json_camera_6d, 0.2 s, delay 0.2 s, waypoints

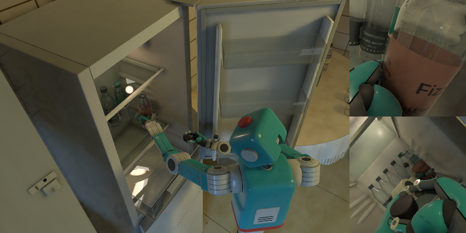R 51 93 1191, -91 10 -39, -36 -65 67, 24, tips 10 14 82, 16 47 83, 4 48 82, -6 28 37, -14 28 33. L -136 -15 1391, 21 -45 87, 98 8 -20, 63, tips 10 19 75, 13 -78 76, 3 -81 76, -8 -81 74, -19 -78 61. Camera 2143, -7 -72 -69
{"right": {"position": [0.051, 0.093, 1.191], "rotation": [0.188, -0.751, -0.633, -0.358, -0.652, 0.668], "gripper": 0.024, "thumb": [0.010, 0.014, 0.082], "index": [0.016, 0.047, 0.083], "middle": [0.004, 0.048, 0.082], "ring": [-0.006, 0.028, 0.037], "little": [-0.014, 0.028, 0.033]}, "left": {"position": [-0.136, -0.015, 1.391], "rotation": [-0.017, -0.888, -0.460, 0.977, 0.083, -0.196], "gripper": 0.063, "thumb": [0.010, 0.019, 0.075], "index": [0.013, -0.078, 0.076], "middle": [0.003, -0.081, 0.076], "ring": [-0.008, -0.081, 0.074], "little": [-0.019, -0.078, 0.061]}}

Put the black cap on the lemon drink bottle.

{"right": {"position": [0.053, 0.093, 1.190], "rotation": [0.205, -0.755, -0.623, -0.369, -0.649, 0.665], "gripper": 0.010, "thumb": [0.013, 0.031, 0.077], "index": [0.015, 0.037, 0.081], "middle": [0.004, 0.041, 0.080], "ring": [-0.006, 0.028, 0.037], "little": [-0.014, 0.028, 0.033]}, "left": {"position": [-0.136, -0.017, 1.393], "rotation": [-0.017, -0.888, -0.460, 0.977, 0.083, -0.196], "gripper": 0.063, "thumb": [0.010, 0.017, 0.076], "index": [0.014, -0.080, 0.076], "middle": [0.003, -0.079, 0.077], "ring": [-0.008, -0.080, 0.074], "little": [-0.019, -0.078, 0.060]}}
